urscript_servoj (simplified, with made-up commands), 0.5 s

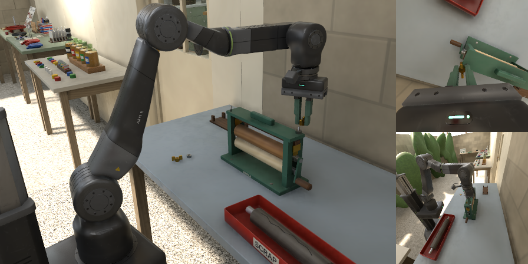R joints 18 36 56 0 88 -35, 581 -244 222, 0 -1 -100, -29 96 -1, 15. Torso joints 343. Base. Camera -256 -797 619, 59 71 -40, 75 -66 -6
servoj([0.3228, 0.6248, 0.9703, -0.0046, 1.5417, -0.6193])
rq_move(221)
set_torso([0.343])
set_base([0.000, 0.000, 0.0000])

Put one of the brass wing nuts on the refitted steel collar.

servoj([0.2911, 0.6311, 0.9709, -0.0019, 1.5390, -0.6182])
rq_move(255)
